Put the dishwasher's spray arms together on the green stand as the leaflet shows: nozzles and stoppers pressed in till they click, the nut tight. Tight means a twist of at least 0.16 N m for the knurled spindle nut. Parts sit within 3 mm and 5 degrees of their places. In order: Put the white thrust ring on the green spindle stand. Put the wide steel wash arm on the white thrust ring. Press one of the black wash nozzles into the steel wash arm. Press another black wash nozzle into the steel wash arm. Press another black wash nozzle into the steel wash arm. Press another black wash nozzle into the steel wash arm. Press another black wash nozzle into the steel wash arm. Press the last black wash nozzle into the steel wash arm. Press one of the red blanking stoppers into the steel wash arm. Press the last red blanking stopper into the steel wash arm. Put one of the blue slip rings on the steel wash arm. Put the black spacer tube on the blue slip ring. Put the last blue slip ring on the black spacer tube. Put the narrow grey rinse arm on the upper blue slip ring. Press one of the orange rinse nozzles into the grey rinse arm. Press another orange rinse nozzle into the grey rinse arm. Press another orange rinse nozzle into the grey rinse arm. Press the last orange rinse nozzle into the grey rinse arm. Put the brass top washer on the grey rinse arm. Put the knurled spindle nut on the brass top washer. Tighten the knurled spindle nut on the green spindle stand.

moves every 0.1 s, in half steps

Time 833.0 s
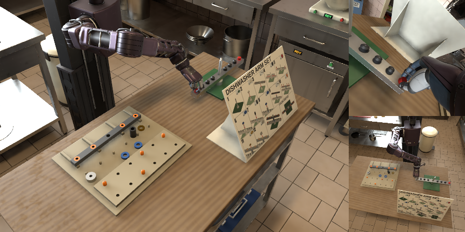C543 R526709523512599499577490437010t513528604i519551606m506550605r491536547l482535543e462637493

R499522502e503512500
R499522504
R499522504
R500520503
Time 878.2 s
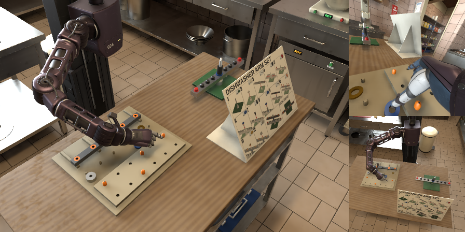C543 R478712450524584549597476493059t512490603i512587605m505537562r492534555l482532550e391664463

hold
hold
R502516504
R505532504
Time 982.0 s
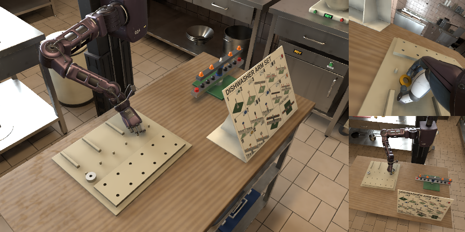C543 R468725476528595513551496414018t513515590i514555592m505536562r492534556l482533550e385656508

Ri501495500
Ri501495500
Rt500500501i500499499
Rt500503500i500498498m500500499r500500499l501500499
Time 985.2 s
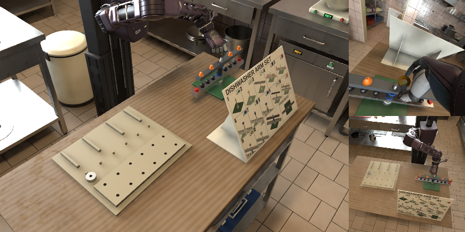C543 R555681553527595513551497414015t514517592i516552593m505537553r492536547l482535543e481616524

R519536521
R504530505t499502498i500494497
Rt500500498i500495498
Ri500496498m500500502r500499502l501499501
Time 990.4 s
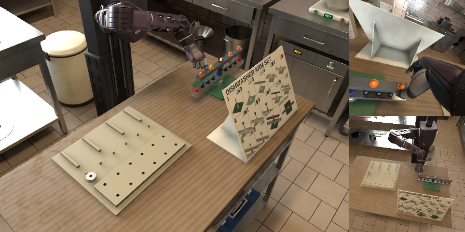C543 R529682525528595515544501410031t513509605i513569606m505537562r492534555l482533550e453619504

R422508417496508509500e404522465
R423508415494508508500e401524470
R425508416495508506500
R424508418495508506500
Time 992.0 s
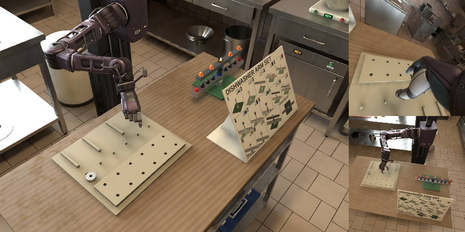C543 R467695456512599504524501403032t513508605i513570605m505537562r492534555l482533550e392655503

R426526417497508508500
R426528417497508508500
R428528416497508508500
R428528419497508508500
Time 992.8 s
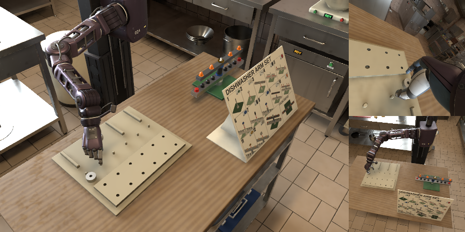C543 R436707422503600501514501401032t513508605i513570605m505537562r492534555l482533550e395653501

R452532443498506506500
R470534463
R487522483
hold
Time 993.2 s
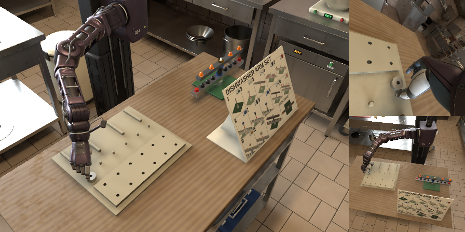C543 R428713413500600501511501401032t513508605i513570605m505537562r492534555l482533550e404651498

hold
hold
hold
hold
R505498504
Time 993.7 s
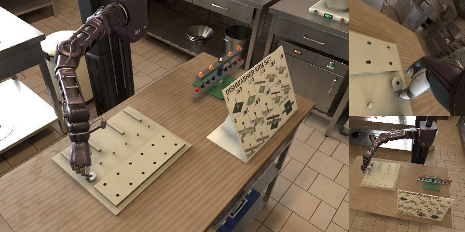C543 R428713413500600500511500401032t513508605i513570605m505537562r492534555l482533550e404651498

R505498506
R504498505
hold
hold
Re494510501
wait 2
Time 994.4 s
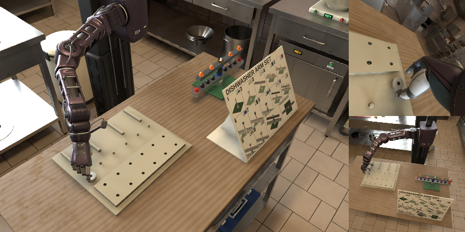C543 R429713413500600500511500401032t513508605i513570605m505537562r492534555l482533550e404651498

R499518504
R498534506
R499540504
R501530506
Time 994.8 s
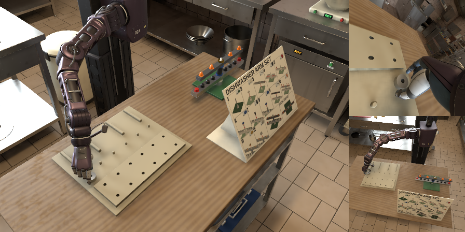C543 R428720413500600500511500401032t513508605i513570605m505537562r492534555l482533550e406653497

R501516506
hold
hold
hold
Rt500511500i500489500
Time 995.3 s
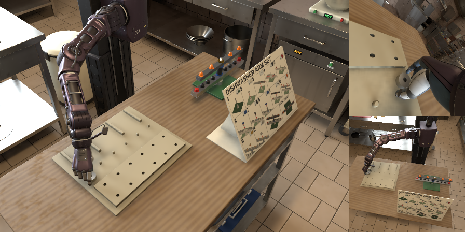C543 R428721413500600500511500401032t513509605i513569606m505537562r492534555l482533550e407653497

R503498502t500505500i500495500
Ri500497500
Rt500504500i500496500
hold
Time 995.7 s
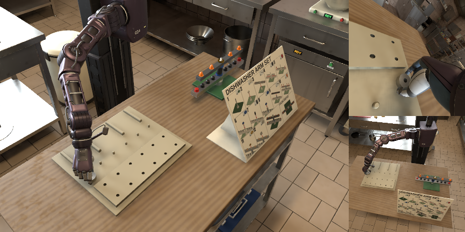C543 R429721413500600500511500401021t513516605i513562606m505537562r492534555l482533550e407653496

Rt500505500
Rt500506499i500493499
Rt500510497i501488497m500500497r500500497l500500498
Rl501500498
Rt500510498m500500497
Rt501512498i501489498m500500497r500500498l501500498
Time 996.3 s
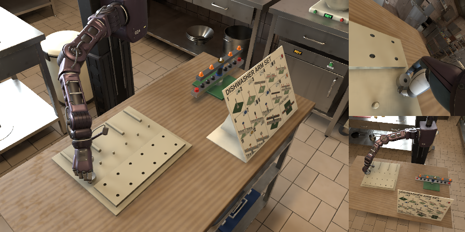C543 R429721413500600500511500401018t512517604i513559605m505537559r492534553l482533548e407653496

Rt501515497i502486497r500500498
Rm500500497r500500498l500500498
Rt501512498i502488497r500500498l500500498
Rt501509499i501491498m500500498r500500498
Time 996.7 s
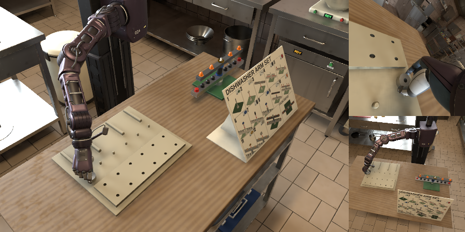C543 R429721413500600500511500401017t513518604i513559605m505537555r492534550l482533546e407653496

Rt501507499i501493498m500501498r500501498l500500498
Rt501506499i501495499m500501499l500501499
Rt500505499i500496499m500500501r499501501l500501500
Ri500495499m500499503l500500501
Rt501507499i501493499
R499486504t501509498i501491498m500500501
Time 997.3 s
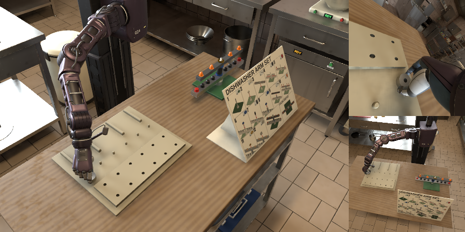C543 R429721413500600500511500401018t513517605i513559605m505536557r491535550l482534545e407653496

R499468504t501510498i501490498m500501498r500500499l500501499
R508452513500498500500i501491498r500501498e472496512
R521444525500494500500
R539446545500488500500t500508499m500500499
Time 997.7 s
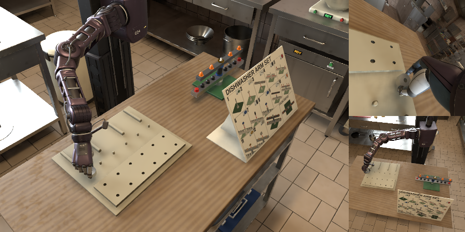C543 R430714415500600500513500401018t513518604i513559605m505537555r491536548l482535544e402652498

R557452568500480500500
R571460583500474500500
R578464591500472500500
R581466593500472500500t501507499i501493499e475502511
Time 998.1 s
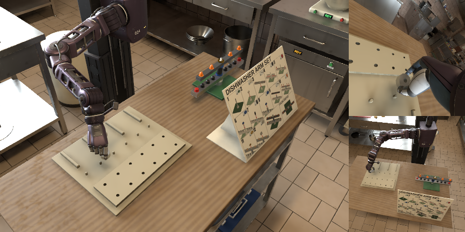C543 R443705429500600499528499404018t513517605i513559605m505537554r491536548l482535544e392655503

R579468592500472500500i501494499m500500501r500499501
R579468592503472500500t500506499
R579470592503470500500i500495499m500500502l501499501
R582468591503470500500t500505499r500500501
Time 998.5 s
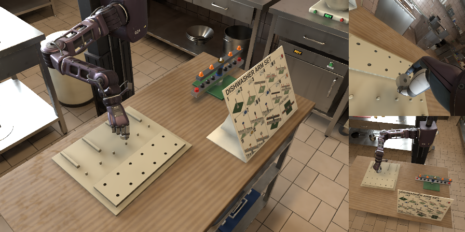C543 R458699447500600499546499411018t513517605i513559606m505537555r491535549l482534544e390654504

R581470590503472500500m500500502r500500502l501499502
R581470593503472500500
R579470592502470501500t500506499l500500501
R578472591502470501500t500507499i501493499
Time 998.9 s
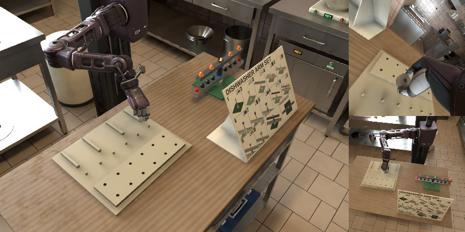C543 R474693464500600499562499421018t513517605i512559605m505537557r491535551l482533546e394652502

R581472590503472500500r500500499l500500499
R578474591503472500500m500500499
R579474592500472500500
R579478592500472500500t501505499i501495499e562466483
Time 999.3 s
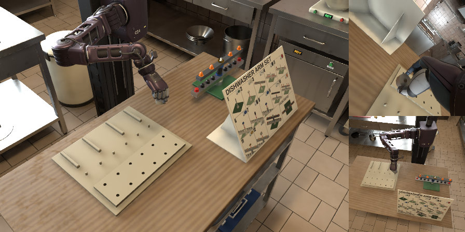C543 R490687482500600499576500435018t513517605i513559606m505537556r492535550l482533545e404647497

R581480590500472500500t500504499m500500501r500500501l500500501
R579478589501472498500i500496499
R578482591503472500500t500505499i500495499m500500502
R579482592503470500500t501509499i501492498m500500501
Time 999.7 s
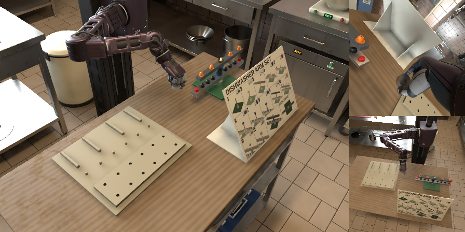C543 R506684499500600500587500451019t513517604i512559605m505537557r492535551l482533546e419640495

R579484592500470500500t501512498i501489497m500500498r500500498l500501499
R579484592500472500500l501501498e587466506
R578486593500472500500
R578486591500472500500t501511498i502490498m500500498r500501498l500501498
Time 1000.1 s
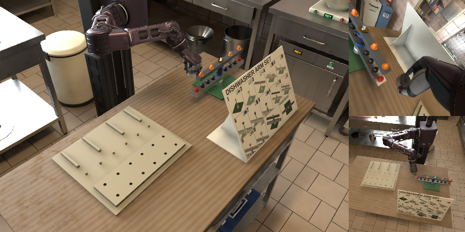C543 R522681517499600500595501469018t513518604i512559605m505537556r492535549l482534545e439634496

R579488592501472498500t501510498m500500498
R579486592500472497500
R578488593500470497500e594486538
R578486593501470498500e589484544
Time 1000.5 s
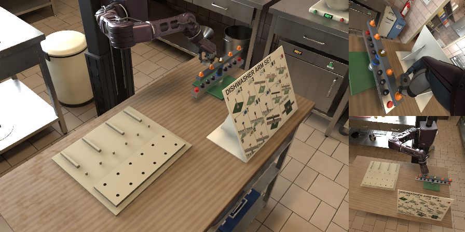C543 R538679535500600500599500489018t513518604i513559605m505537554r492536548l482535543e458631501

R577486592500472500500e588490549
R571490586500474500500e581500548
R562500574501478498500e569506545
R544514552500484497500e547512531
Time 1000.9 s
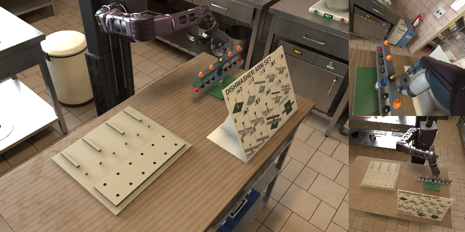C543 R553677552499600500600501507018t513518604i513559605m505537554r492536548l482535543e474630511

R520526527500492497500e524514515
R506526509
R499516502
hold
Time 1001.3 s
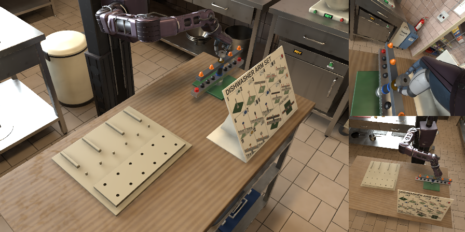C543 R556682555500600500599500511018t513518604i513559605m505537554r492536548l482535543e478632513

hold
hold
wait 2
R496498502
hold
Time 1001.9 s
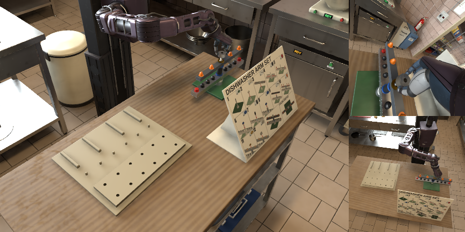C543 R556682555500600500599500511018t513518604i513559605m505537554r492536548l482535543e478633513

R496498502
hold
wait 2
R499508504
R501518506
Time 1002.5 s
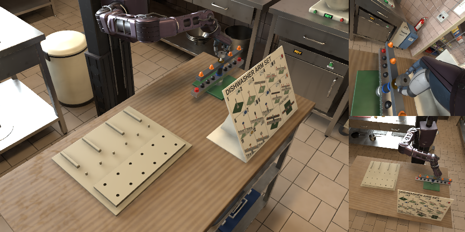C543 R555683555500600500599500511018t513518604i513559605m505537554r492536548l482535543e477633513

R501522506
R500518503
hold
hold
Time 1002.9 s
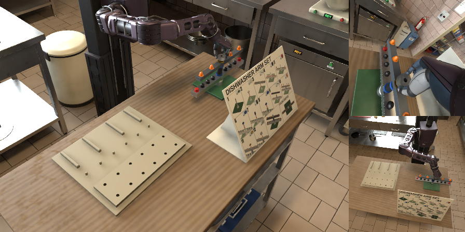C543 R556686555500600500599500511018t513518604i513559605m505537554r492536548l482535543e478635512

R498500503
Rm500501499r500500499
Ri501490498
R500500503500520500500t501509499
R500500503499558502500
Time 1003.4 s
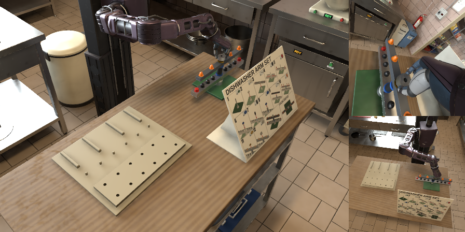C543 R556686555500600500600500501018t513518604i513559605m505538553r492536547l482535543e478635513

R499500504499588502500e532474538
R499500504500600500500t501508498i500491498m500500501e541452559
R499502504500600500500t501507499i500492499r500500501e545434582
R498500503500602500500t502505499i500494499m500499502l501499501e544422603
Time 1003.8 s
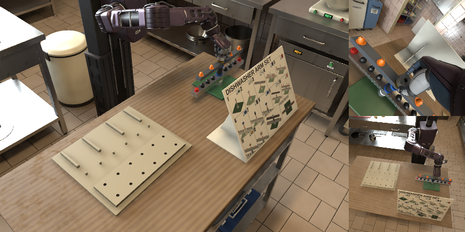C543 R556687555500600501579501439018t512518604i512559606m505538554r492536548l482535543e486626524

R499500502497580500500m500499502r500499502e535442592
R499500502497542500500t502504500i501494499m500499502r500499502l501499502
Rt502504500i501495499m500500502r500499502
R499500502500502500500m500500502r500500502l500499502
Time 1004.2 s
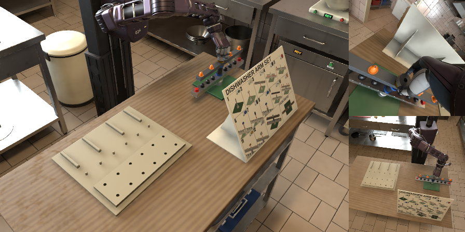C543 R556687554500600500559500420018t513517605i513559605m505537556r492534550l482534545e490619535

Rt501504499m500500502
Rm500500502r500500501
R498500503i500496499m500500501
Rt501501500i500499500m500500499
Rt500498500i500501500r500500499
Rt500496500i500503500
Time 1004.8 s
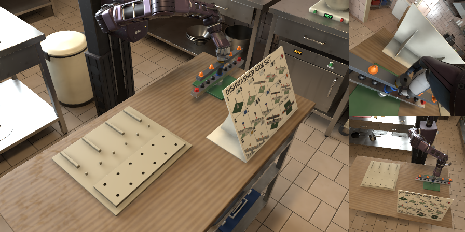C543 R556687555500600500559500419019t513517604i513561606m505537557r492534551l482533546e490619535

Rt500494500i500505500
Rt500496500i500506500m500500503r500500502l500500501
Ri500504500m500500504r500499503
Rm500500504r500499504l500500503
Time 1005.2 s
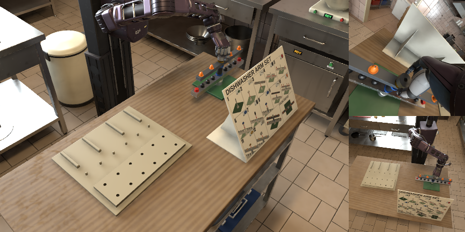C543 R556687555500600500559500419027t512512604i512567605m505537559r492534552l482533547e490619535

Rm500500503r500500502l501499502
R493498510r500500502l500500501e499488509
R484498516l500500501e496480512
R476498512e491476509
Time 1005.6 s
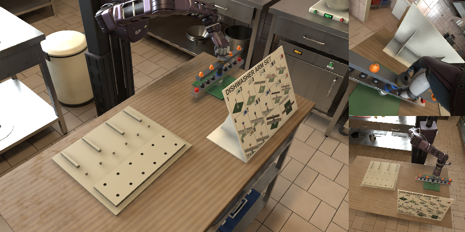C543 R554687556500600500559500419028t512512604i512568605m505537562r492534555l482533549e490617536

R472498505i500499500e487478501
R469498502i500495500e487482498
R469498509i500493500
R475498521i500492499
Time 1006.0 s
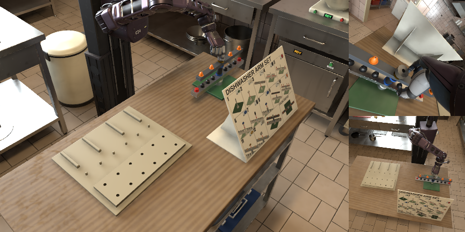C543 R549687556500600500559500419030t512511604i512572605m505537562r492534555l482533550e487613536

R483498530i501491499
R494500535i501491499
R503498537i502492500
R515500533e515498528
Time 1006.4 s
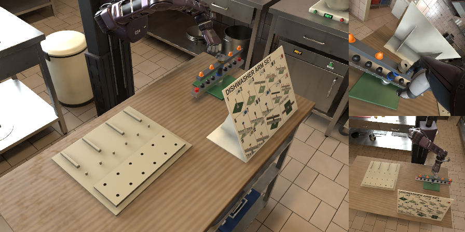C543 R547686561500600500559500419026t512511604i512563604m505537562r492534555l482533550e488612539

R526500526i502498501e515498531
R531502515i502502501e512504524
R530502502i501504501e511510513
R529502491i500507501
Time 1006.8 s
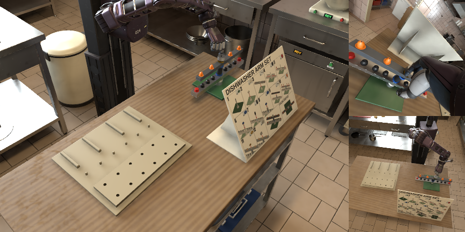C543 R552686565500600500559500419024t512512604i514559605m505537562r492534555l482533550e491613544

R523500482i500508500
R516500474i499510500
R506500467i499511500
R495500466i498511500
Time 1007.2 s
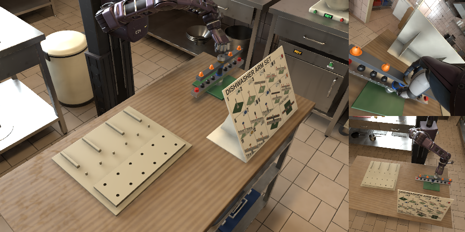C543 R556686561500600500560500420025t512512604i515562605m505537562r492534555l482533550e492615542

R482500467i497510500
R472500477
R468498487
R470498501i499496500
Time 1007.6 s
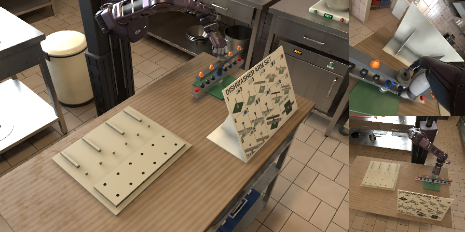C543 R552687556500600500559500419031t512512604i512574605m505537562r492534556l482533550e488613538

R473500510i499494501
R478500521i500494501
R483500527
R493498534i502492500e506492522
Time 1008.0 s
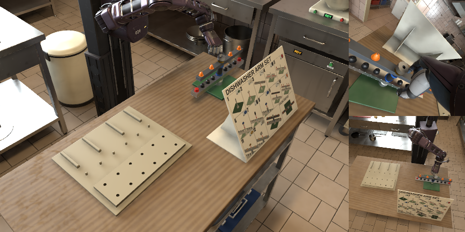C543 R547687558500600500559500419030t512511604i511572606m505537562r492534556l482533550e487612538

R503498537i502491500
R517498534i503492499
R527500527
R531502515i502500500
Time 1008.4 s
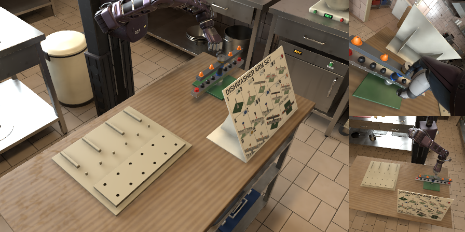C543 R549686564500600500559500419024t512511604i513560604m505537562r492534555l482533550e490612542

R530502502i501503501
R529502491i501505501
R524502483i500508501
R516502474i500510501
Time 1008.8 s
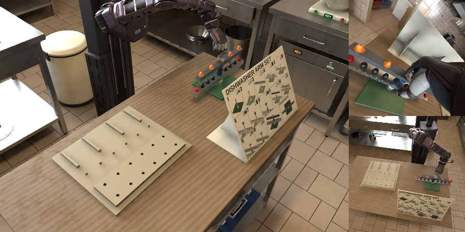C543 R554686564500600500559500419023t512512604i515558605m505537562r492534555l482533550e492614543

R508502469i499512501
R496502465i499513501
R483502466i498512501
R472500475
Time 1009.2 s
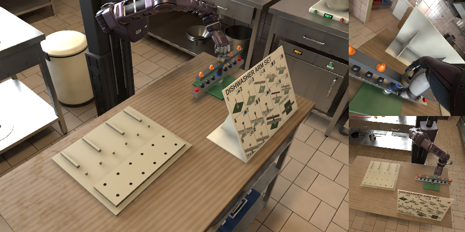C543 R555687558500600500560500420030t512512604i515573606m505537562r492534556l482533550e490615539

R471498486i497500500e484484488
R481498496i498496499
Ri498494499
Ri500495500
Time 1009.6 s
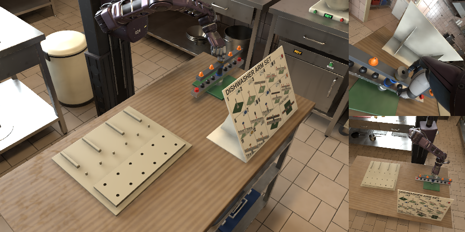C543 R551687556500600500559500419030t512511604i512571605m505537562r492534556l482533550e488613538

Ri500495500
Ri501495500
R493498507
R483498513i501495500
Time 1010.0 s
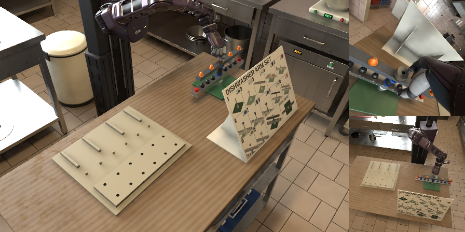C543 R551687556500600500559500419029t512511604i512569605m505537562r492534556l482533550e488613538

R479498519
R480498528
R488498533i502493500
R498498538i502492500
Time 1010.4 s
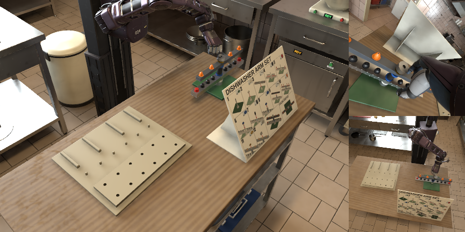C543 R547687559500600500559500419029t512511604i511569605m505537562r492534556l482533550e488611539

R510498537i503492500
R522500531i503495500
R530502519i502500500
R530502507i501503500
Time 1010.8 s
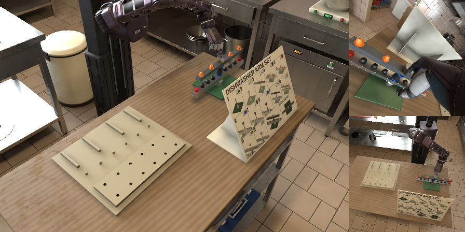C543 R550687565500600500559500419024t512512604i514560605m505537562r492534556l482533550e491613543

R527500497i499505500
R524500488i499507501
R521500478i499509501
R512500469i499511501
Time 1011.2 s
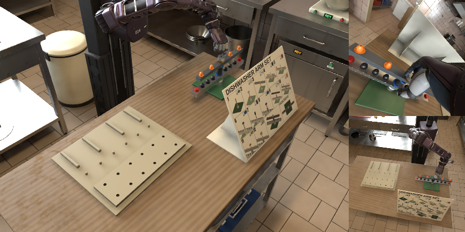C543 R555687563500600500559500420024t512512604i514560605m505537562r492534556l482533550e492615543

R500502466i498511500
R487500466i498510500
R475500472
R470498483i497501500
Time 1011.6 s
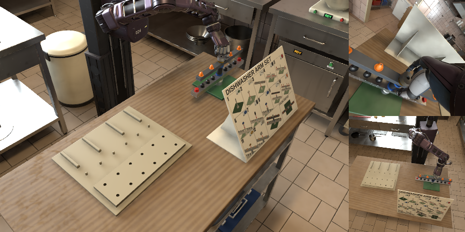C543 R554687557500600500559500419030t512512604i513573605m505537562r492534556l482533550e490615539

R470498498i498497500
R471500506i499495500
R474500516i501494500
R481500523i501494500
